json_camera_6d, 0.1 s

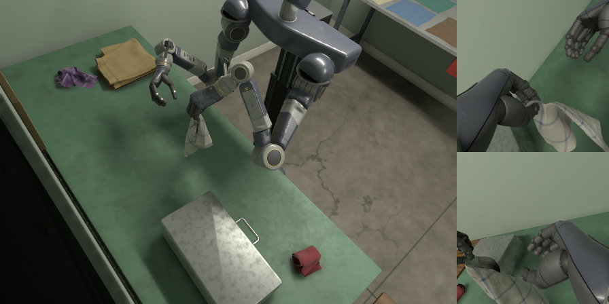R -232 -209 1292, 55 83 -7, -77 47 -44, 30, tips 15 24 125, 21 70 125, 4 69 125, -12 70 122, -28 72 109. L -112 -144 1207, -23 60 77, 94 -6 33, 0, tips 16 -48 121, 21 -59 126, 5 -57 125, -13 -53 122, -27 -54 109. Base. Camera 2041, 10 -59 -80
{"right": {"position": [-0.232, -0.209, 1.292], "rotation": [0.333, -0.291, -0.897, -0.768, 0.468, -0.437], "gripper": 0.030, "thumb": [0.015, 0.024, 0.125], "index": [0.021, 0.070, 0.125], "middle": [0.004, 0.069, 0.125], "ring": [-0.012, 0.070, 0.122], "little": [-0.028, 0.072, 0.109]}, "left": {"position": [-0.112, -0.144, 1.207], "rotation": [-0.247, -0.799, 0.548, 0.941, -0.063, 0.332], "gripper": 0.000, "thumb": [0.016, -0.048, 0.121], "index": [0.021, -0.059, 0.126], "middle": [0.005, -0.057, 0.125], "ring": [-0.013, -0.053, 0.122], "little": [-0.027, -0.054, 0.109]}, "base": [0.000, 0.000, 0.000]}

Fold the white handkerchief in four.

{"right": {"position": [-0.232, -0.209, 1.292], "rotation": [0.333, -0.291, -0.897, -0.768, 0.468, -0.437], "gripper": 0.030, "thumb": [0.015, 0.025, 0.125], "index": [0.021, 0.070, 0.125], "middle": [0.004, 0.069, 0.125], "ring": [-0.012, 0.071, 0.122], "little": [-0.028, 0.072, 0.109]}, "left": {"position": [-0.112, -0.144, 1.207], "rotation": [-0.247, -0.799, 0.548, 0.941, -0.063, 0.333], "gripper": 0.000, "thumb": [0.019, -0.066, 0.112], "index": [0.020, -0.042, 0.119], "middle": [0.005, -0.050, 0.122], "ring": [-0.013, -0.053, 0.122], "little": [-0.027, -0.054, 0.109]}, "base": [0.000, 0.000, 0.000]}
